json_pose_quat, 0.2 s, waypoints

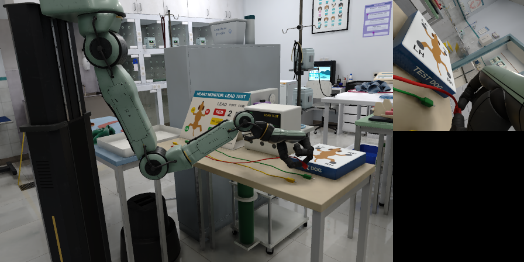R 717 35 66, 43 -30 -85, 89 32 33, 1, tips 22 42 128, 25 68 131, 8 54 75, -14 52 67. Base. Camera 447 -919 436, -10 97 -24, 99 9 -6
{"arm": {"position": [0.717, 0.035, 0.066], "rotation": [0.270, 0.582, 0.767, 0.012], "gripper": 0.001, "thumb": [0.022, 0.042, 0.128], "index": [0.025, 0.068, 0.131], "middle": [0.008, 0.054, 0.075], "ring": [-0.014, 0.052, 0.067]}, "base": [0.000, 0.000, 0.000]}

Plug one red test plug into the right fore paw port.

{"arm": {"position": [0.739, 0.047, 0.074], "rotation": [0.225, 0.629, 0.742, 0.052], "gripper": 0.000, "thumb": [0.025, 0.060, 0.119], "index": [0.028, 0.051, 0.120]}}
